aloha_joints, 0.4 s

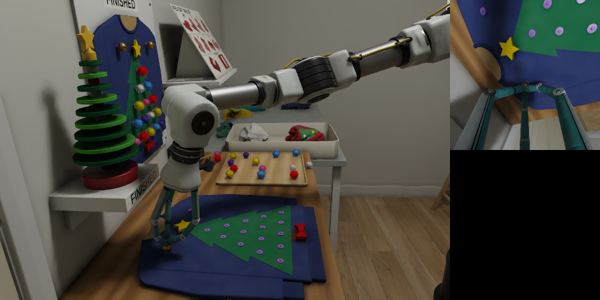R joints 74 -6 -68 40 -131 78 104, 714 137 869, 29 0 -96, -47 87 -14, 0, tips 0 -6 200, 4 2 198, -7 3 200. Torso joints 386. Base. Camera 465 717 1281, 17 -93 -32, -98 -16 -6
[1.283, -0.108, -1.194, 0.701, -2.286, 1.369, 1.821, 0.00, 0.000, -0.006, 0.200, 0.004, 0.002, 0.198, -0.007, 0.003, 0.200, 0.386, 0.000, 0.000, 0.000]

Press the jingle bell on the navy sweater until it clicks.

[1.257, -0.151, -1.195, 0.586, -2.299, 1.298, 1.776, 0.00, 0.000, 0.005, 0.196, -0.005, -0.003, 0.196, 0.002, -0.002, 0.196, 0.385, 0.000, 0.000, 0.000]
